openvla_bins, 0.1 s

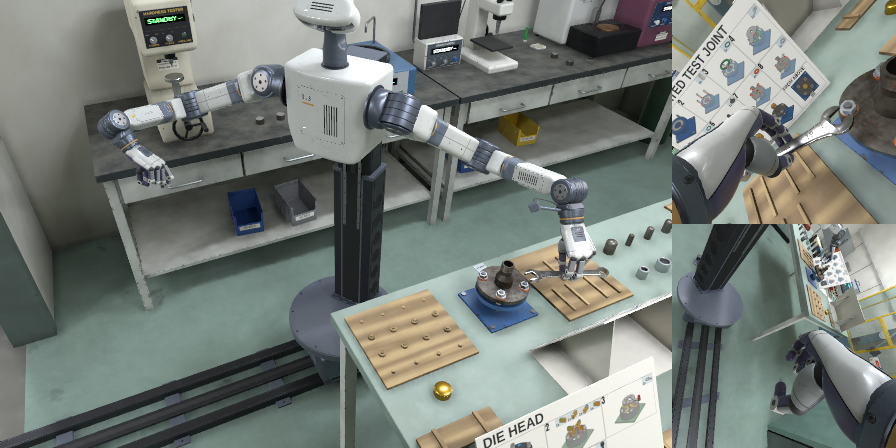R -562 -111 1639, -4 92 40, 98 11 -14, 22, tips 16 21 107, 17 72 108, 7 44 74, -10 40 66, -22 39 60. L 623 131 1437, 1 79 61, -15 -60 78, 15, tips 13 -33 124, 24 -62 125, 6 -63 125, -10 -43 56, -22 -42 51. Base. Camera 1906, -1 -79 -61

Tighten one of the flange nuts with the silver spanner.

128 128 128 128 128 128 59 128 128 128 128 128 128 128 128 128 128 128 128 128 128 128 123 120 138 128 128 128 0 128 128 128 128 128 128 128 128 128 128 128 128 128 128 128 128 128 128
